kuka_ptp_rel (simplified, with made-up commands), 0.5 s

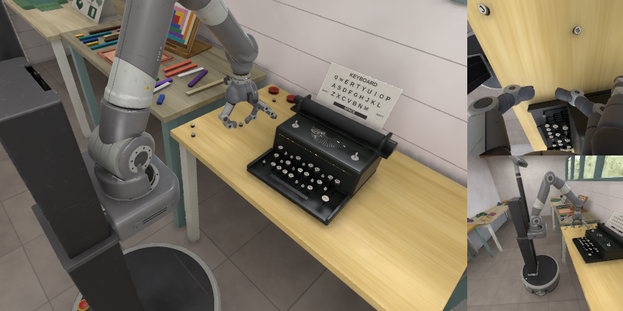R joints -13 21 -3 116 -18 51 13, 529 71 104, 1 -7 -100, 98 -21 3, 35, tips 0 -31 158, 30 124 157, 0 28 160, -30 125 157. Torso joints 683. Base. Camera -136 -576 784, 52 53 -67, 74 -67 5

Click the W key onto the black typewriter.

PTP_REL {A1 -9.91, A2 17.91, A3 -5.39, A4 -21.64, A5 0.79, A6 10.88, A7 29.76}
